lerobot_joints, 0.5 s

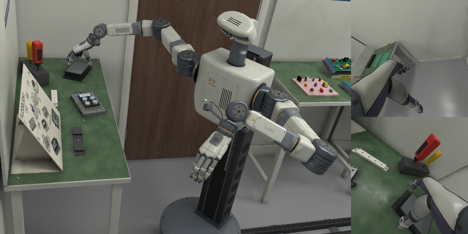R joints 80 122 -97 70 112 -42 -18, 172 -843 95, 0 1 -100, 76 -65 0, 96, tips 15 -12 123, 24 106 124, 6 106 126, -10 40 66, -22 39 59. L joints 90 57 -69 120 68 -90 59, 524 218 245, 0 0 -100, -100 0 0, 96, tips 15 12 123, 21 -106 124, 4 -106 125, -13 -107 122, -28 -104 102. Torso joints 680. Base. Camera 1523 749 1130, -70 -48 -53, -63 76 14
{"right_j1.pos": 79.5, "right_j2.pos": 121.7, "right_j3.pos": -96.8, "right_j4.pos": 70.2, "right_j5.pos": 112.2, "right_j6.pos": -41.5, "right_j7.pos": -18.2, "right_grip.pos": 100, "right_thumb_x.pos": 14.9, "right_thumb_y.pos": -11.9, "right_thumb_z.pos": 123.1, "right_index_x.pos": 23.8, "right_index_y.pos": 105.9, "right_index_z.pos": 124.2, "right_middle_x.pos": 6.4, "right_middle_y.pos": 106.1, "right_middle_z.pos": 125.6, "right_ring_x.pos": -9.9, "right_ring_y.pos": 40.2, "right_ring_z.pos": 66.1, "right_little_x.pos": -21.5, "right_little_y.pos": 39.3, "right_little_z.pos": 59.4, "left_j1.pos": 89.9, "left_j2.pos": 56.6, "left_j3.pos": -68.9, "left_j4.pos": 119.7, "left_j5.pos": 67.7, "left_j6.pos": -90.3, "left_j7.pos": 59.3, "left_grip.pos": 100, "left_thumb_x.pos": 15.0, "left_thumb_y.pos": 12.0, "left_thumb_z.pos": 123.1, "left_index_x.pos": 21.1, "left_index_y.pos": -105.7, "left_index_z.pos": 124.2, "left_middle_x.pos": 4.0, "left_middle_y.pos": -106.2, "left_middle_z.pos": 125.3, "left_ring_x.pos": -12.6, "left_ring_y.pos": -106.9, "left_ring_z.pos": 121.5, "left_little_x.pos": -28.1, "left_little_y.pos": -104.4, "left_little_z.pos": 102.2, "t1.pos": 680.1, "forward.pos": 0.0, "left.pos": 0.0, "turn_left.pos": 0.0}

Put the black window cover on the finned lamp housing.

{"right_j1.pos": 83.7, "right_j2.pos": 113.5, "right_j3.pos": -106.9, "right_j4.pos": 49.2, "right_j5.pos": 114.8, "right_j6.pos": -38.0, "right_j7.pos": -12.3, "right_grip.pos": 100, "right_thumb_x.pos": 14.9, "right_thumb_y.pos": -12.1, "right_thumb_z.pos": 123.1, "right_index_x.pos": 23.7, "right_index_y.pos": 105.8, "right_index_z.pos": 124.3, "right_middle_x.pos": 6.4, "right_middle_y.pos": 106.3, "right_middle_z.pos": 125.6, "right_ring_x.pos": -9.9, "right_ring_y.pos": 40.3, "right_ring_z.pos": 66.4, "right_little_x.pos": -21.2, "right_little_y.pos": 39.3, "right_little_z.pos": 59.0, "left_j1.pos": 89.9, "left_j2.pos": 56.7, "left_j3.pos": -68.9, "left_j4.pos": 119.7, "left_j5.pos": 67.7, "left_j6.pos": -90.3, "left_j7.pos": 59.3, "left_grip.pos": 100, "left_thumb_x.pos": 15.0, "left_thumb_y.pos": 12.0, "left_thumb_z.pos": 123.1, "left_index_x.pos": 21.1, "left_index_y.pos": -105.6, "left_index_z.pos": 124.2, "left_middle_x.pos": 4.0, "left_middle_y.pos": -106.2, "left_middle_z.pos": 125.3, "left_ring_x.pos": -12.6, "left_ring_y.pos": -106.9, "left_ring_z.pos": 121.5, "left_little_x.pos": -28.2, "left_little_y.pos": -104.4, "left_little_z.pos": 102.2, "t1.pos": 680.1, "forward.pos": 0.1, "left.pos": -0.1, "turn_left.pos": 0.0}
